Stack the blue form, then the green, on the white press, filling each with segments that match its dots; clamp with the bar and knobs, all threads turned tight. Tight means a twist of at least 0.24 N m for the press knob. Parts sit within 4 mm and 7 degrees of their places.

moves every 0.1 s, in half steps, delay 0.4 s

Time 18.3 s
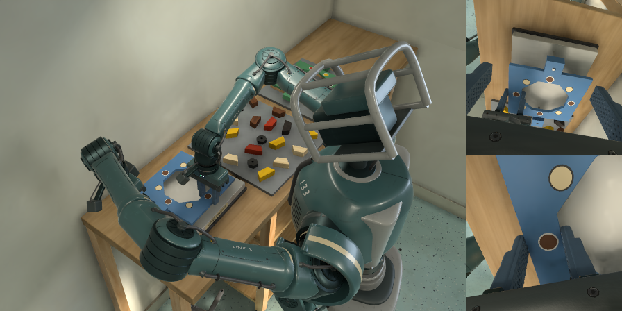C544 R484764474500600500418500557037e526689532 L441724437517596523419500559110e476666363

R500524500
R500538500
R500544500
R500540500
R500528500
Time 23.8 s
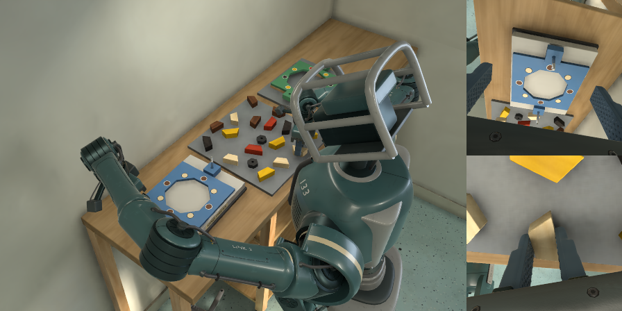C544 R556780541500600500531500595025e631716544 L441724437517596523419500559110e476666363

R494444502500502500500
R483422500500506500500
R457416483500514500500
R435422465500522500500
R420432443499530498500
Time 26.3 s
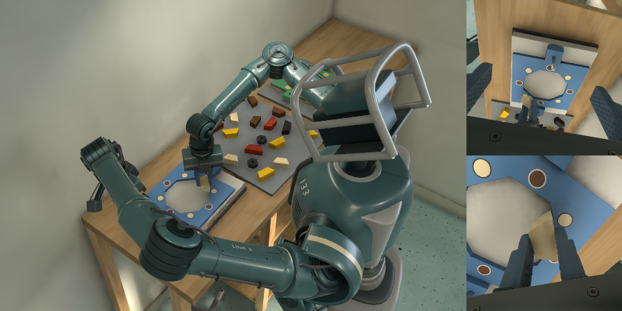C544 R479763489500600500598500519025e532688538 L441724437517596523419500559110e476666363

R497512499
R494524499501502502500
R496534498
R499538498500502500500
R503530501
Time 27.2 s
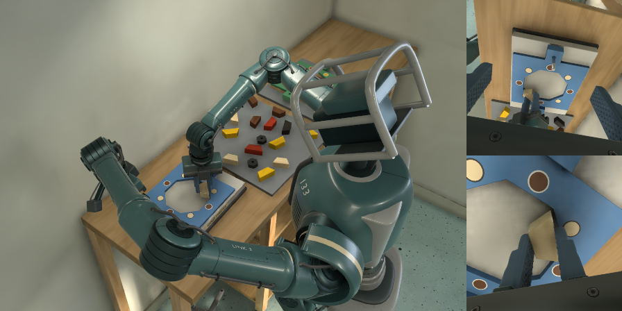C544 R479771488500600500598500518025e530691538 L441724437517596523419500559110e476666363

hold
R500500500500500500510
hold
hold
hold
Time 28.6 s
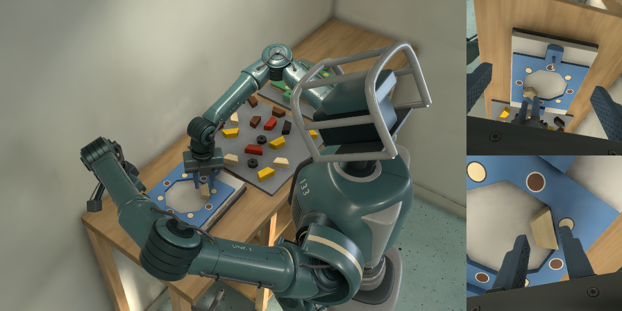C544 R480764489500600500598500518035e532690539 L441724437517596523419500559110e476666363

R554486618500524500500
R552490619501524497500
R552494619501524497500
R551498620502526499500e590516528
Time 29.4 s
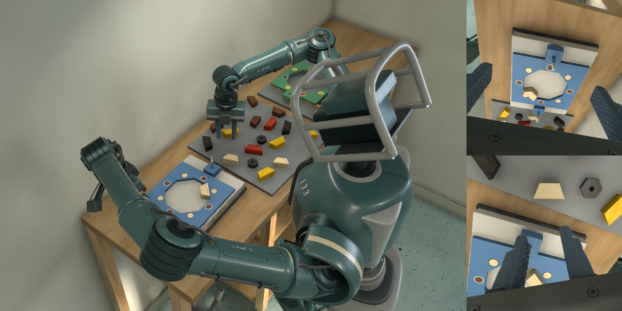C544 R497750528500600500600500491035e563686556 L441724437517596523419500559110e476666363

R549542612500520500500
R547548608500520500500
R541548596503518501500
R534542578503514501500
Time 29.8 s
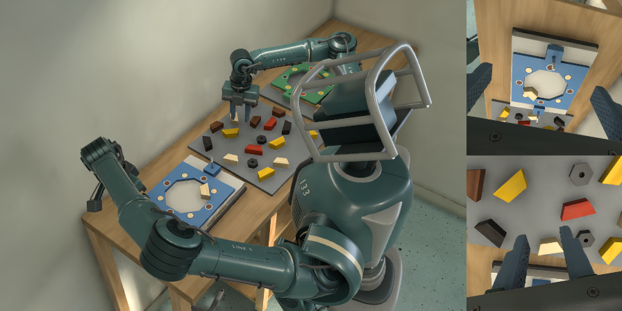C544 R508753553500600500596500474035e581691560 L441724437517596523419500559110e476666363

R523532555502508499500
R513520533500504500500
R506510515
hold
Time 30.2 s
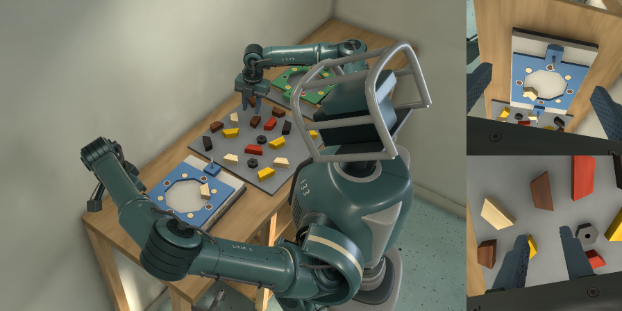C544 R517763574500600500592500461035e590698560 L441724437517596523419500559110e476666363

hold
hold
R501510497
R501524494500502500500
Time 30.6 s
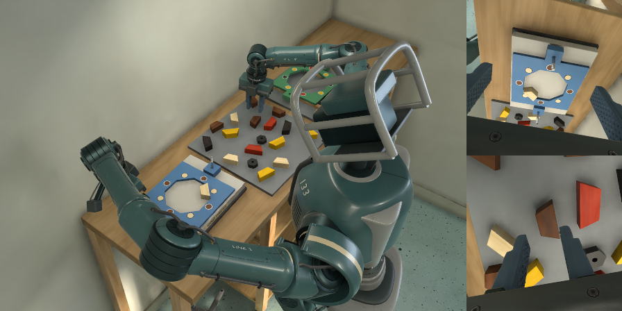C544 R520767581500600500591500458035e591700560 L441724437517596523419500559110e476666363

R501544494
R501554494e488500501
R501548497e487502502
R500532500e494510502
R500520500
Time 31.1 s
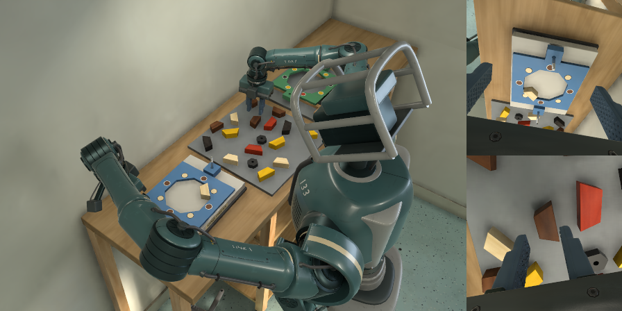C544 R520770580500600500590500457035e591700560 L441724437517596523419500559110e476666363

R500510500500500500465
hold
hold
hold
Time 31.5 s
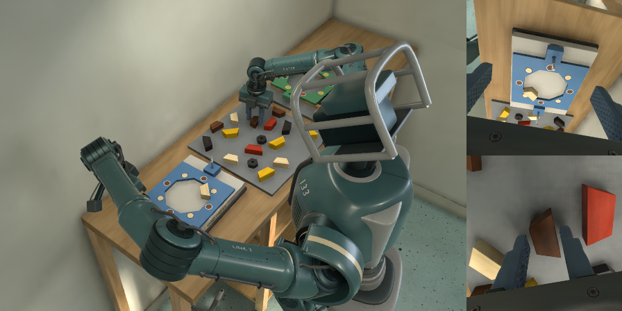C544 R520779579500600500590500457035e589701561 L441724437517596523419500559110e476666363

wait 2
R500486500
R500468500
R497442495500498500500
R493422486500492500500
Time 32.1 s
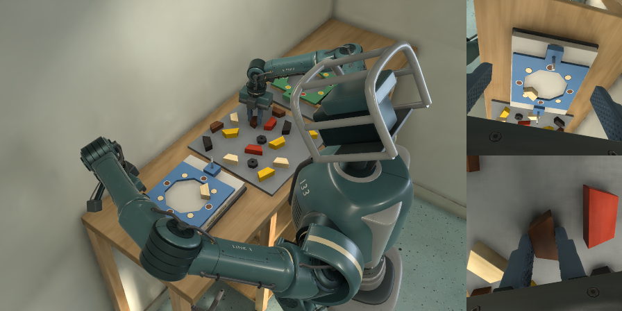C544 R520780579500600500591500457025e589702561 L441724437517596523419500559110e476666363

R478416461502480499500
R464422437502468499500
R451432415500458500500
R444442400500450500500
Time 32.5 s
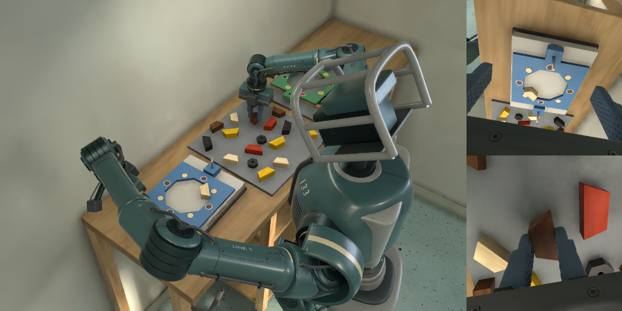C544 R520773579500600500591500458025e591701561 L441724437517596523419500559110e476666363

R441454392499446498500
R436464389499444498500e429466492
R436478389497442499500e423466487
R437488386498440501500e417470481
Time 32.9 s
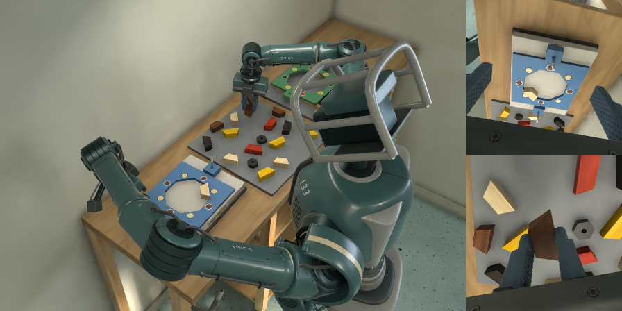C544 R513757567500600501598501478025e588697560 L441724437517596523419500559110e476666363

R435496384498438501500
R435500384500438500500
R435506387498440501500
R437514390498444501500
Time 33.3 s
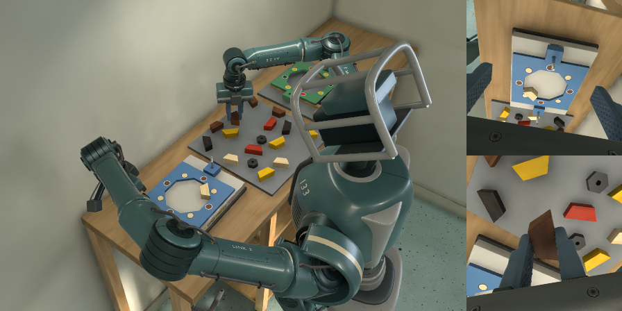C544 R500749544500600500598499518025e573691559 L441724437517596523419500559110e476666363

R445530402498454501500
R451548415499464503500
R462556434499474503500e441518463
R469554448500482500500e450518466
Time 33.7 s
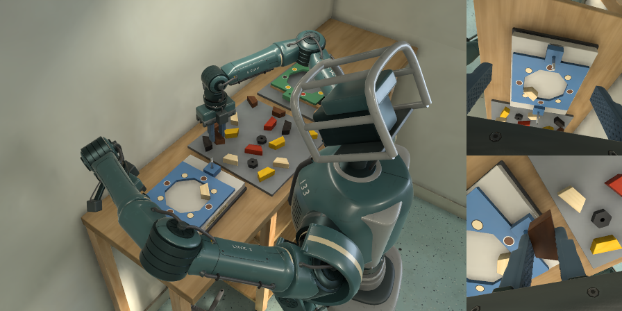C544 R486749520501600500580499560025e553687552 L441724437517596523419500559110e476666363

R481542469500490500500e468518478
R493528486e487514492
R499512498e500502500
hold
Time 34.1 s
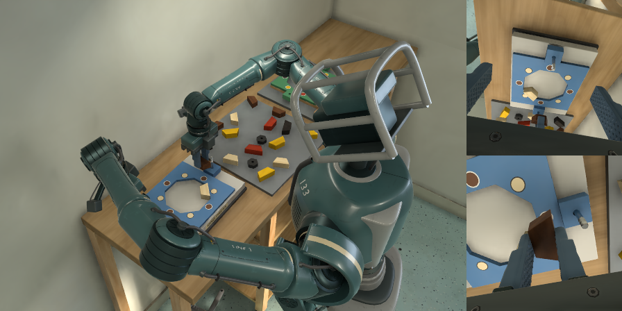C544 R476757501500600500560500580025e537690543 L441724437517596523419500559110e476666363

R500500500500498500500
R500500500
hold
hold
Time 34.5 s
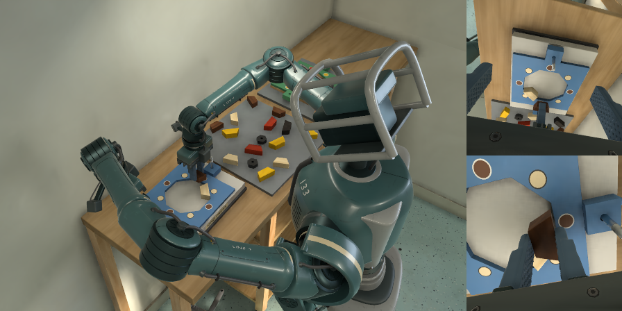C544 R474764497500600500556500583025e533693540 L441724437517596523419500559110e476666363

hold
R497512499500502500500
R495526496500504500500
R498538497
R499540498
R504528502
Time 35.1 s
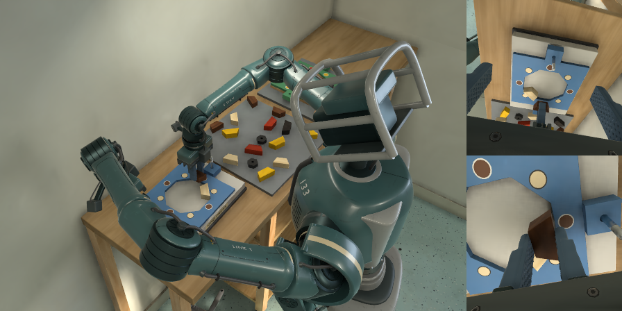C544 R474764497500600500556500583025e533692540 L441724437517596523419500559110e476666363

R507514503
R507504503
R503502501
hold
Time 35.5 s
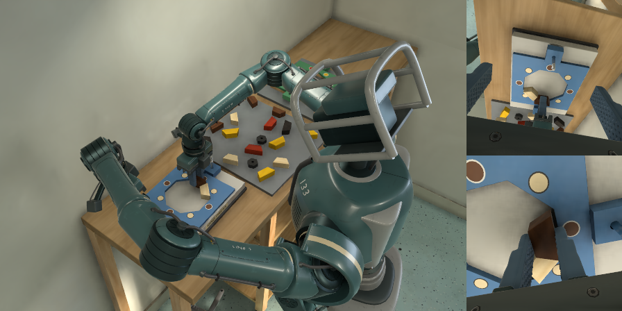C544 R473771497500600500557500582025e531696539 L441724437517596523419500559110e476666363

hold
R500500500500500500510
hold
hold
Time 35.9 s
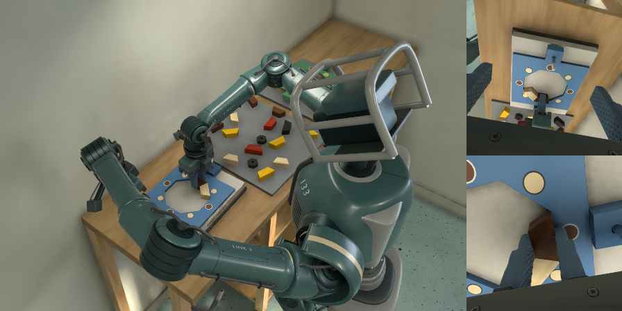C544 R474773497500600500557500582025e532697540 L441724437517596523419500559110e476666363

hold
R500498500
R500486500
R500468500
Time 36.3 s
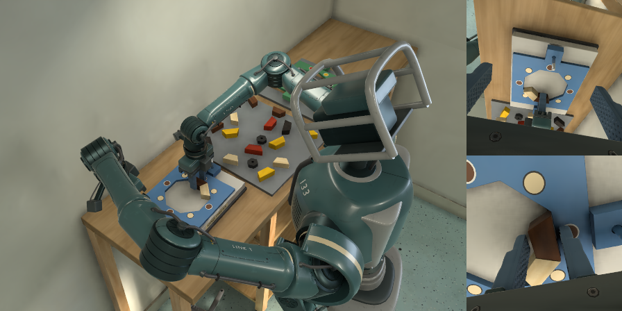C544 R474773497500600500557500582035e532697540 L441724437517596523419500559110e476666363

R502440503500502500500
R504420509500504500500
R510420532500510500500
R516434559500516500500
R526458588500524500500
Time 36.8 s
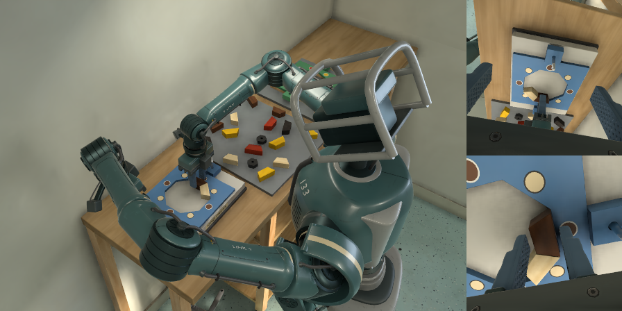C544 R474769497500600500557500582035e532695540 L441724437517596523419500559110e476666363

R534476610500532500500
R539486624500538500500e578498544
R540490625500540500500
R540496625502540499500
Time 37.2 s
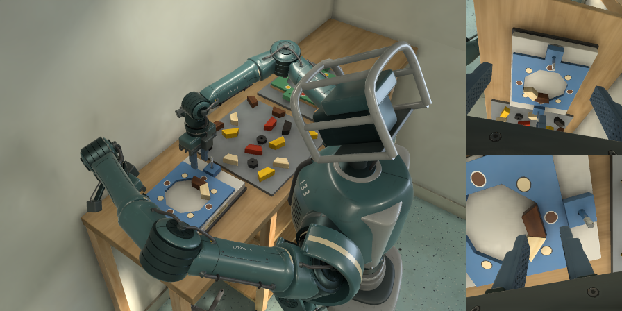C544 R476754504500600500563500578035e539689544 L441724437517596523419500559110e476666363

R540506625501538497500
R538518627500538500500
R536530623500536500500
R535542619502534499500
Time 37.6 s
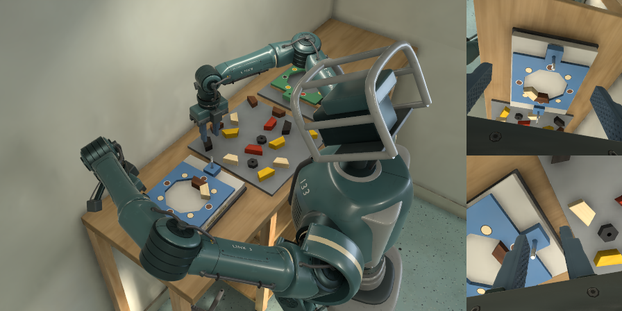C544 R484750528499600500581501559035e555688553 L441724437517596523419500559110e476666363

R535550614502530499500e524518507
R531552602500526500500
R525544582501522502500
R518534555503514501500
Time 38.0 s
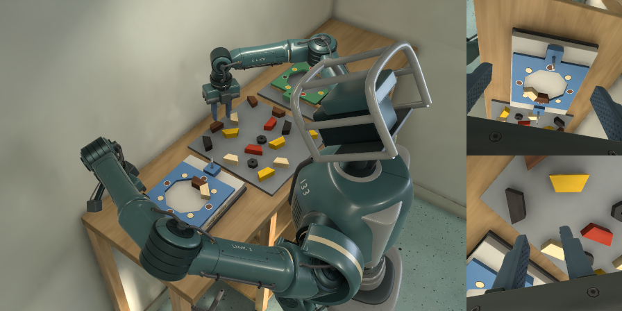C544 R492753555500600499594500534035e567693558 L441724437517596523419500559110e476666363

R511522534502508499500
R504510517
hold
R499500498501500502500
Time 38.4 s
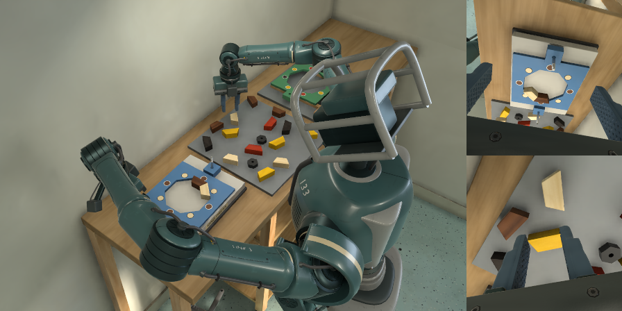C544 R499763576500600499599500515035e571697559 L441724437517596523419500559110e476666363

hold
hold
R502510503
R506524508500502500500
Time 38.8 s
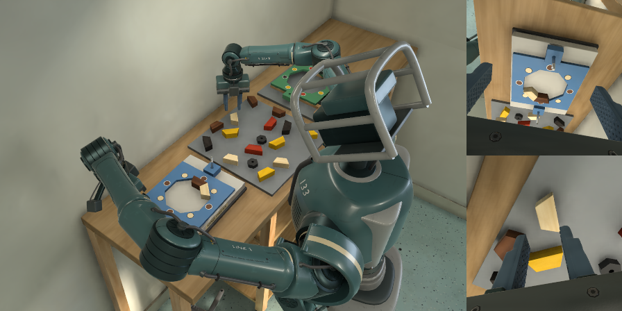C544 R500766581500600500599500512035e571698559 L441724437517596523419500559110e476666363

R508544512
R507556510
R503552505
R501536502
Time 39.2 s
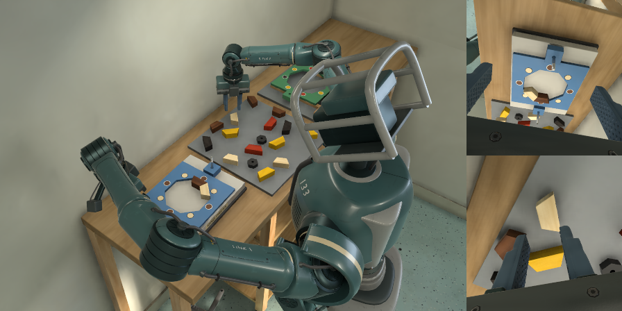C544 R500767581500600500599500512035e571699560 L441724437517596523419500559110e476666363

R499520498
R499508498500500500465
R500502500
hold
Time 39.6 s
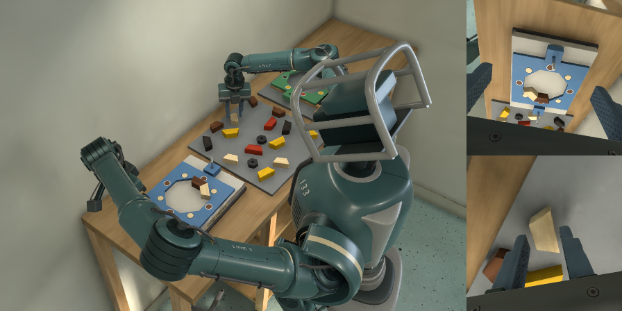C544 R501777583500600500599500511035e570702560 L441724437517596523419500559110e476666363

hold
hold
hold
R500488500
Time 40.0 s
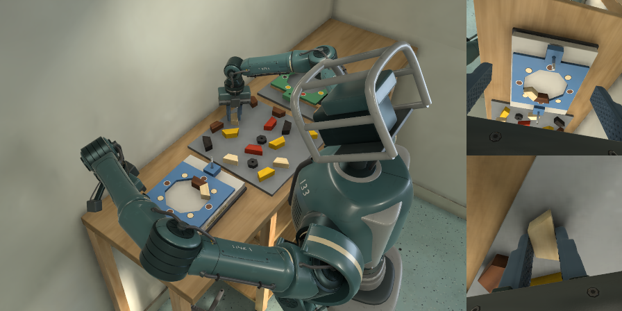C544 R501780583500600500599500511026e570703560 L441724437517596523419500559110e476666363

R499470498
R497444495500498500500
R494424487500494500500
R485416464500480500500e502468499
R473420439499464498500e494466495
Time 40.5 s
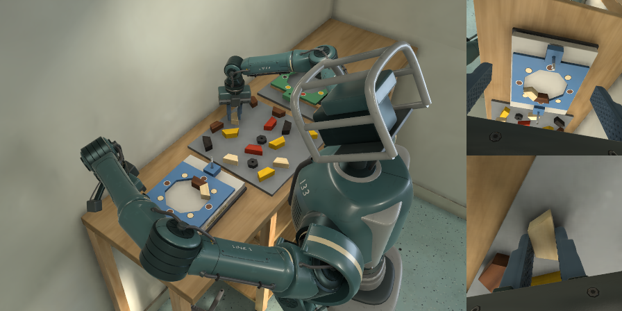C544 R501778583500600500599500511025e570703560 L441724437517596523419500559110e476666363

R460430413499450498500e480468492
R456442400500442500500e472472490
R453454392500436500500
R451464388500434500500
